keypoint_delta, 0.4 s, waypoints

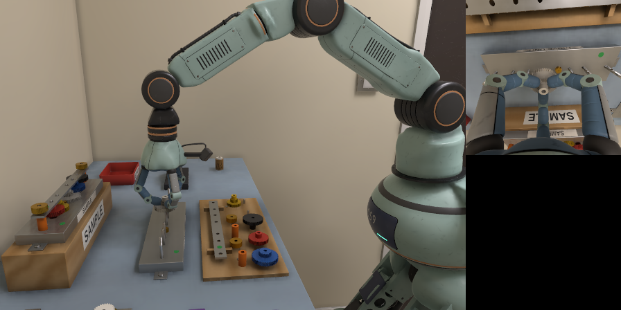R -144 319 695, 0 100 0, -45 -1 -89, 14, tips 0 -15 132, 13 8 132, -13 7 132. Base. Camera 1236, 0 28 96, 100 -1 0

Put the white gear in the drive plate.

R500509500493501487506501513t500503498i493497495m507497496
